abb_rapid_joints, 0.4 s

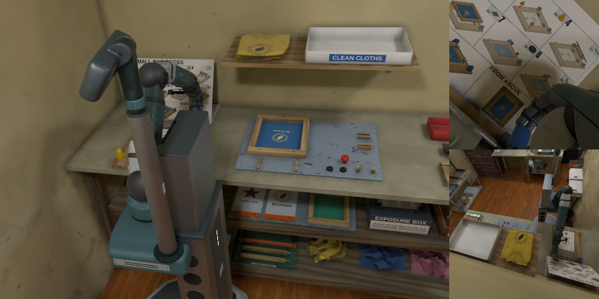R joints 91 30 94 19 2, 67 -634 95, 2 -1 -100, -3 -100 1, 30, tips 15 23 124, 21 69 125, 4 69 125. Torso joints 505. Base. Camera -456 926 1004, 21 -79 -57, -98 -20 -7
MoveAbsJ [90.8,29.6,93.5,19.4,1.5], vmax, fine, tool0;
g_MoveTo 30.4;
Set_thumb [14.9,23.4,123.9];
Set_index [20.9,68.6,125.3];
Set_middle [4.1,69.1,124.8];
Set_torso [505.0];
Set_base [0.0,0.0,0.0];

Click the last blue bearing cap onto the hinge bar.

MoveAbsJ [90.8,30.8,93.3,19.0,1.5], vmax, fine, tool0;
g_MoveTo 15.8;
Set_thumb [17.2,45.0,117.8];
Set_index [20.1,55.1,120.9];
Set_middle [4.3,60.9,122.0];
Set_base [0.1,0.0,0.0];
